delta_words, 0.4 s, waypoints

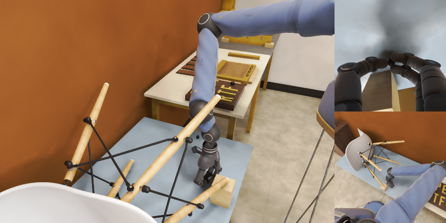R 171 862 833, 1 100 -1, 72 0 70, 4, tips 0 -16 158, 15 11 160, -15 11 160. Base. Camera 889, 0 51 86, 100 0 0

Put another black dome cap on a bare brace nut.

R left 60 up 100 away 70 tipaway 3 cw 5 tipleft 14 close 4t500502499i500498499m500498499 B500500500
